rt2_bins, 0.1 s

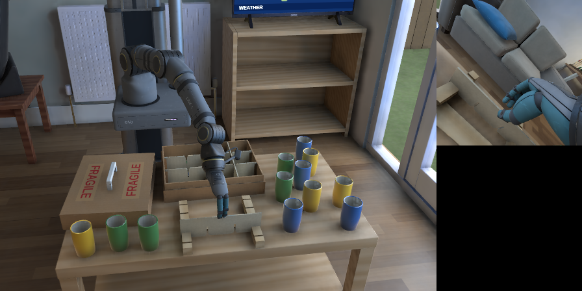R 679 231 539, 7 0 -100, 100 0 7, 15, tips 13 26 105, 18 53 105, 4 53 106. Base. Camera 1556 100 1256, -86 12 -49, 14 99 0

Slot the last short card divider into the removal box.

0 128 128 121 128 128 126 222 128 131 128 128 126 128 127 126 128 128 128 128
